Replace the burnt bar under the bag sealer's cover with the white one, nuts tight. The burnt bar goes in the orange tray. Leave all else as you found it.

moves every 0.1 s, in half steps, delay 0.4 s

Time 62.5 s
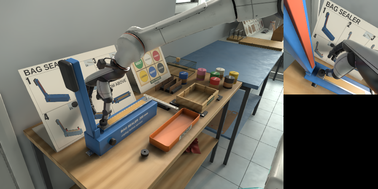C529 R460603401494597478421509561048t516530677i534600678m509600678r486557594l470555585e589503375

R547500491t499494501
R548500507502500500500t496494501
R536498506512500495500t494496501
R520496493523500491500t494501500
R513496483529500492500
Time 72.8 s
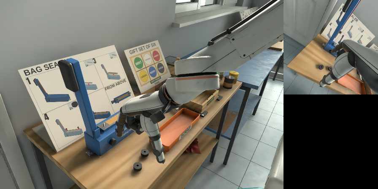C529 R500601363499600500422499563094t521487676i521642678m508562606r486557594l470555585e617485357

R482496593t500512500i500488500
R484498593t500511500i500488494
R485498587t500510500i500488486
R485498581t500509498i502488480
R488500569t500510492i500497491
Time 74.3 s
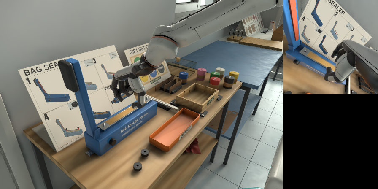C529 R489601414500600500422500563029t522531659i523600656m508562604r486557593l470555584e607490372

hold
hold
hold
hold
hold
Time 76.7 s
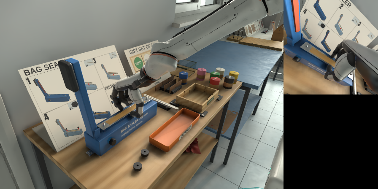C529 R488612415499600500422499562021t524537655i524597656m509562605r486557594l470555585e602493374

Ri500499500
Rt500504499i500499499m500500499r500500499l500500499
Rt500506499i500498499m500500496r500500496l500501497
Rt501507498i501495498m500500495l501500496
R504498500m500500495r500500496l501501496
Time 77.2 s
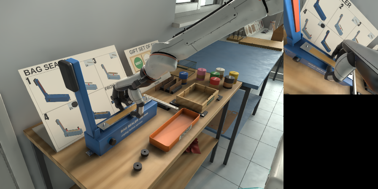C529 R488612415499600500422499562020t524535655i525591656m509562605r486557594l470555585e602493374

R504488500t501506499i501494499m500500496r500500496l501501496
R502474500m500500496r500500496
R502464500m500500496r500501496l500501497
R504462500m500500496r500501496l500501497
R515460509m500500496r500501496l500501497
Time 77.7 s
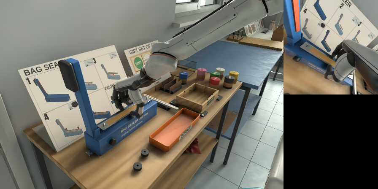C529 R488612415500600500422500562017t524538654i525591655m509562599r486557589l470556580e602493374

R531458520m500500496r500501496l500501497
R560472536m500501496l500501497
R585490549r499502498
R597498558
R597498558
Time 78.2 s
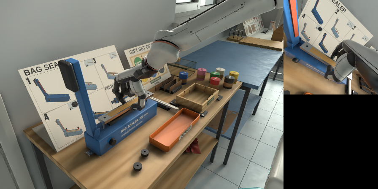C529 R490603416500600500422500562017t524538655i525590656m509562593r486558583l470558575e606491373

R597498556m500501499r500502499
R597498556
R597498558
R597498558
R597496556
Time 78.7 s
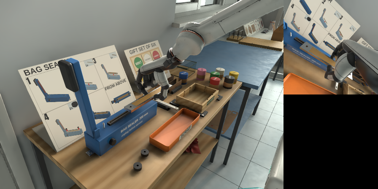C529 R513601430499600500422499562018t524538655i525590656m509563590r486560580l469559573e621485373

R595498556
R597498558
R597498558
R597498556
R595504556
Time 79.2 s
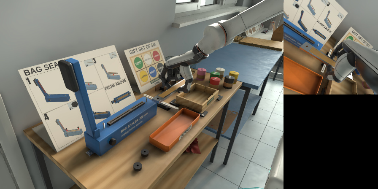C529 R539600446499600500422499562018t524538655i525590656m509564589r486561580l469559572e634482371

R589520553
R577538547
R548558529
R519570509
R504560500
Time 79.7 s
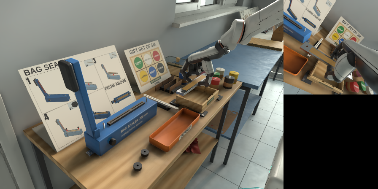C529 R567602464499600500422499562018t524538655i525590656m509564589r486561580l469559572e640481371

R500538498
R498518498
hold
R500498500502500500500
hold
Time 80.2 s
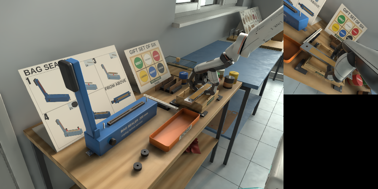C529 R574616468500600499422500562018t524538655i525590656m509564589r486561580l469559572e637483380

hold
R500498498
hold
hold
R498500498
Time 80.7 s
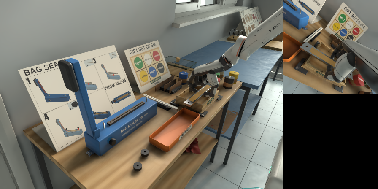C529 R574618467500600500422500562018t524538655i525590656m509564589r486561580l469559572e636484382

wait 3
Rt500503499i500497499
Rt500499500i500499500
Ri500501500
Rt500498500i500502500
Rt500498500i500502500
Rt500497500i500503500
Rt499496500i499507500m500498506r500497504l500500503
Rt500499500i499506500m500497510r500496505l500498505
Rt500501500m500497511r500498509l501496506
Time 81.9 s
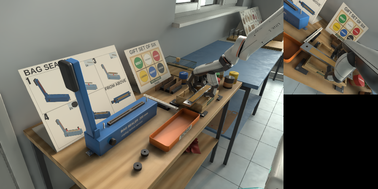C529 R574618467500600500422500562022t524535655i525592657m509564589r486561580l469559572e636484382

Rm500500509r500499507l501498507
R500482500m500501506r500500504
R502450498m500501504r500500503l500501504
R491428491r500500503
R471422480r500500503l501500502
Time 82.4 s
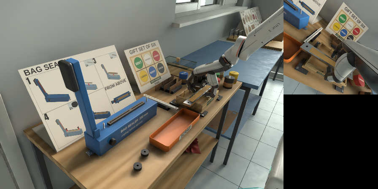C529 R574618467500600500422500562025t523533655i524599657m509561600r486557587l469556578e636484382

R448440467r500500502l501499501
R429470456
R415492449
R411498447
R411498445
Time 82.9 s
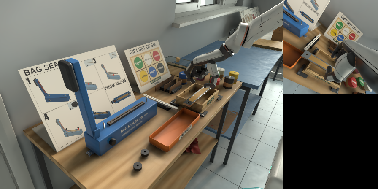C529 R569603464499600501422499562025t524534655i524599657m509562605r486557593l470556584e639482373

R413498445
R411498445
R413498447
R411498447
R411498445
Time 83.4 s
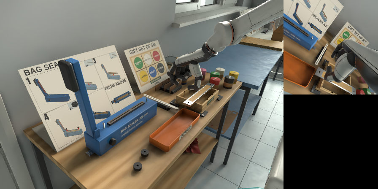C529 R543600449501600501422500562025t524534655i524599657m509562605r486557593l470555584e635482371

R413498445
R413498445
R413500445
R415498447
R417498449
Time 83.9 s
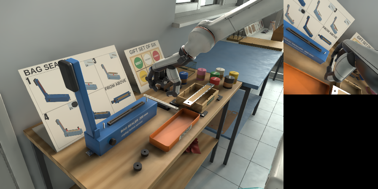C529 R519600434501600501422500562025t524534655i524599657m509562605r486557593l470555584e625484372

R419500449500500502500
R432508458
R456518473
R479518487
R494508496
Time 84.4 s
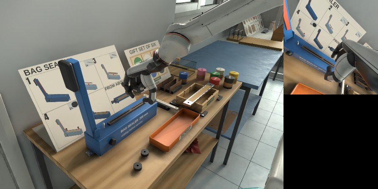C529 R497601420501600500422500562025t524534655i524599657m509562605r486557593l470555584e614487373

hold
hold
hold
R504498502
R506498502
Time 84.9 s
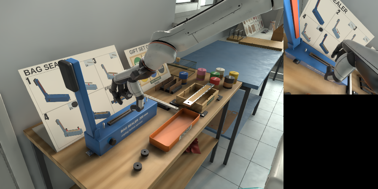C529 R488604414501600501422500562025t524534655i524599657m509562605r486557593l470555584e605491373

R506496502
hold
hold
hold
Rt501506500i501495500
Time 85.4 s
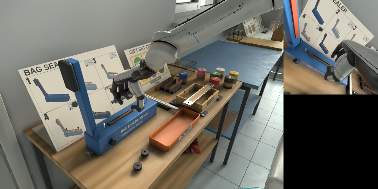C529 R488604415500600500422500562025t524534655i524599657m509562605r486557593l470555584e605491373

hold
R502498500i500495500
Ri500496500
Rt500502500
hold
Rt500500499i501497499
Rt500500499i500499500
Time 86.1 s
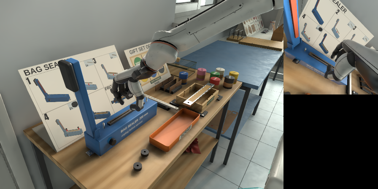C529 R488604415500600500422500562017t524540655i524594657m509562605r486557593l470555584e605491373

R502506500i500498499
R502522500t500501500i500501500
R502534500i500501500
R502536498
R502524498
R502510500
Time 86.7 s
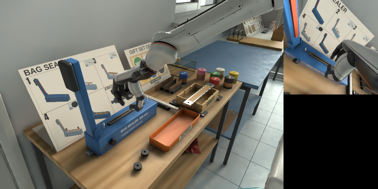C529 R488605415500600500422500562014t524541654i525590656m509562605r486557593l470555584e605491373

hold
hold
Ri499501501
Rt500505500i500496501
hold
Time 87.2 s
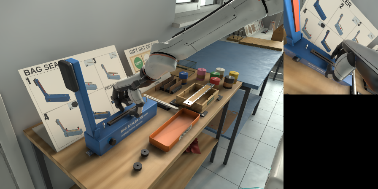C529 R488612415500600501422500562013t524542654i525590656m509562605r486557593l470555584e602493374

hold
Rt500503500i500496500
Rt500497500i500496501
Rt500497500i500496501
Ri501496501
Ri501496500
Ri500496500
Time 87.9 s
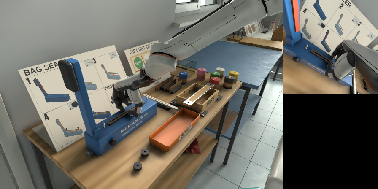C529 R488612415500600501422499562007t525546655i525586656m509562605r486557593l470555584e602493374

Ri500496501
R504502498i500496501
Rt500502500i500501501
Rt500505499i500499499r500500499
Rt500507498i500497498m500500496r500500496l500501497
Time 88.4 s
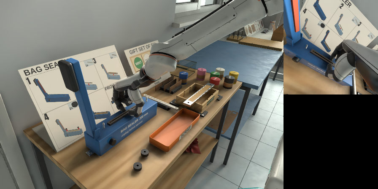C529 R488612415500600500422500562006t524543654i526580656m509562605r486557593l470555584e602493374

Rt501507498i501495498l501501496
Rm500500495r500500496
R504496498t501507498i501495498m500500495r500500496l501501496
R504486498r500500496
R504470500m500500496r500501496l500501497
R508456500t500505498i501494497m500500496r500501496l500501497
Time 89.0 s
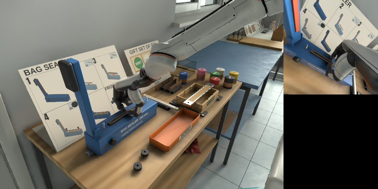C529 R488612415500600500422500562003t524546654i526578656m509562602r486557590l470556582e602493374

R530460498500500498500
R567476492502500492500m500500496r499501496l500501497
R593490490505500488500
R601496488507500488500m500501497r499502498l500501497
R603498488507500488500
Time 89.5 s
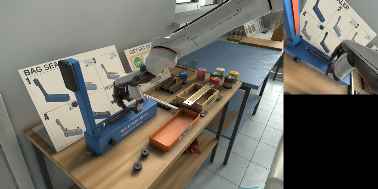C529 R489607415500600500422500562002t524547655i526579656m509562595r486558584l470558576e605491373

R603500488507500486500t501506498m500502498r500502499
R603500488505500484500
R605502488505502484500
R593516490505502486500
R571540492505500490500
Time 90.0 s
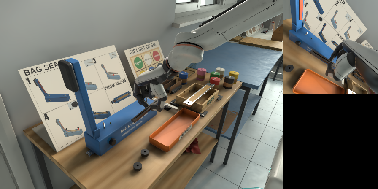C529 R512604412508600506422503562003t524547655i526579656m509563590r486560580l469559572e622484368

R542556497502500492500
R518556499
R504540498
R502516498
hold
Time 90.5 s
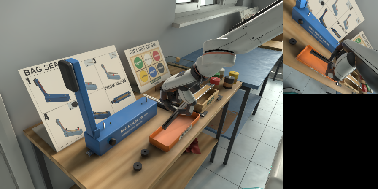C529 R538608410517598511423507563003t524547655i526579656m509564589r486561580l469559572e636481363

R502498500
hold
R502504500
R500514500
R500522500500498500500
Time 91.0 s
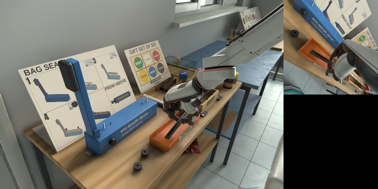C529 R540616410520597511423508563003t524547655i526579656m509564589r486561580l469559572e631482365

R498524498
R500520498
hold
hold
hold
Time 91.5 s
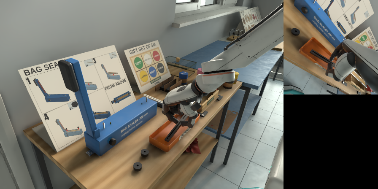C529 R540620410520597511423509563003t524547655i526579656m509564589r486561580l469559572e629482365

Rt500503499i500497499
Rt499500500i500499500
Rt500499500i500501500
Rt500498500i500502500
Rt501498499i500503499
Rt500495500i499509500m500498507r500499502l501498505
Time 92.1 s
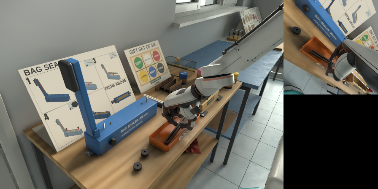C529 R540622409520597511423508563004t524547655i526579657m509564589r486561580l469559572e627483366

Rt500498500i499508500m500497510r500497509l500498505
Rt500501500i499506500m500498511r500497509l501497508
Rt500502500m500500508r500499503l500499505
Rt500501500m500500503r500499504l500500504
R502482502i499502501m500500503r500500503l501500502
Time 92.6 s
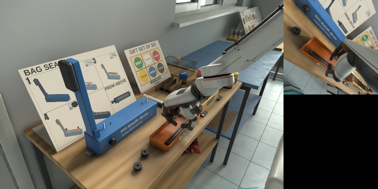C529 R540622409520597511423508563011t524542655i526586656m509563593r486560582l469558575e627483366

R502448502m500500503l501500502
R495430510500508502500i500500501r500500503l501500502
R488440527500524504500i500499500l500500502
R484462539502534504500l500499502
R483482543502538504500i500499499
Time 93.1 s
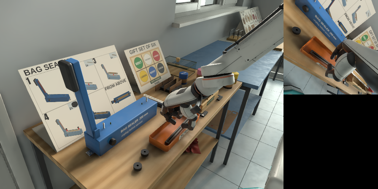C529 R540619410520597512423508563011t524544655i525590657m509561603r486557591l469556582e631482365

R483494545502538504500
R481498545502538504500
R481498543504538506500
R483500543504538506500
R483500543504538506500
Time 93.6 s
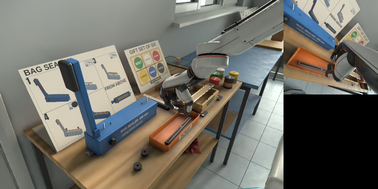C529 R536608417518598508438505579011t524544655i525590657m509561605r486557593l469555585e630482365

R483500543504536504500
R483498543504536504500
R483498543504536506500
R483500543504536506500
R483500541504536506500
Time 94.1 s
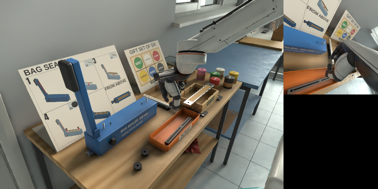C529 R530608429514599502474502597011t524544655i525590656m509561605r486557593l469555585e616486371

R483498541502536506500
R487498541502536504500
R489500541504538504500
R490500539504538506500
R494498540502536506500
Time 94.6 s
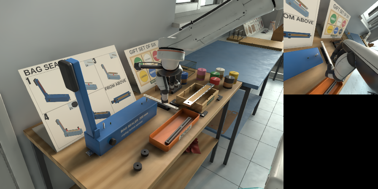C529 R525608441509600500509499600011t524544655i525590656m509561605r486557593l469555585e604492377

R502498538502536506500
R510502535502534506500
R522508529502532504500
R523520521502526504500
R513536511502512502500
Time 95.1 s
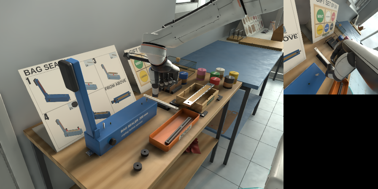C529 R522608451504600499541499591011t524544655i525590656m509561605r486557593l469555585e596499382

R506534502500504500500
R502516500
R502500500
hold
hold
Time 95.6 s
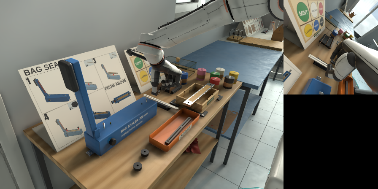C529 R525614458500600500563500578011t524544655i525590656m509561605r486557593l469555585e591505388

R502518500t500499500i500501500
R504536500500498500500
R504542500
R504532500
R504524500
R502520500
